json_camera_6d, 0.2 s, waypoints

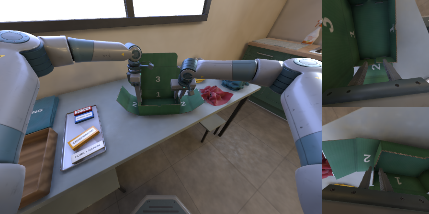R 112 -68 707, -4 37 93, -100 6 -7, 26. L -134 -66 676, 0 73 68, 10 68 -73, 58. Base. Head 0 43. Camera 504, 0 -73 -68
{"right": {"position": [0.112, -0.068, 0.707], "rotation": [0.087, 0.926, -0.368, -0.995, 0.065, -0.072], "gripper": 0.026}, "left": {"position": [-0.134, -0.066, 0.676], "rotation": [0.995, -0.067, 0.074, 0.100, 0.677, -0.729], "gripper": 0.058}, "base": [0.000, 0.000, 0.000], "head": [0.001, 0.749]}

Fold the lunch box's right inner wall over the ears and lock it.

{"right": {"position": [0.130, -0.105, 0.655], "rotation": [0.015, 0.931, -0.364, -0.983, -0.053, -0.177], "gripper": 0.029}, "left": {"position": [-0.136, -0.057, 0.684], "rotation": [0.995, -0.066, 0.076, 0.101, 0.681, -0.725], "gripper": 0.058}, "base": [0.000, 0.000, 0.000], "head": [0.000, 0.749]}
